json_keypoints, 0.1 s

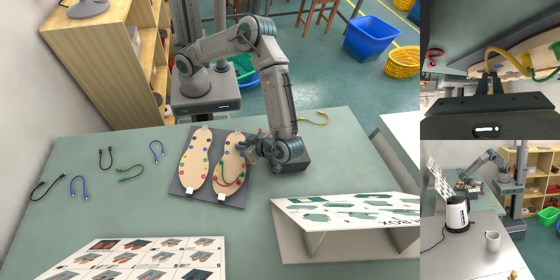R 461 163 848, -56 -50 -66, 67 -74 0, 10. Camera 884 64 1516, -57 -2 -82, 8 99 -8
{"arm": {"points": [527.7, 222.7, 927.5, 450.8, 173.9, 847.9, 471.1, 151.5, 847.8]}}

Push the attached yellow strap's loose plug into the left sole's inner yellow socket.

{"arm": {"points": [534.3, 215.5, 949.7, 463.5, 166.9, 865.2, 477.2, 151.6, 865.1]}}
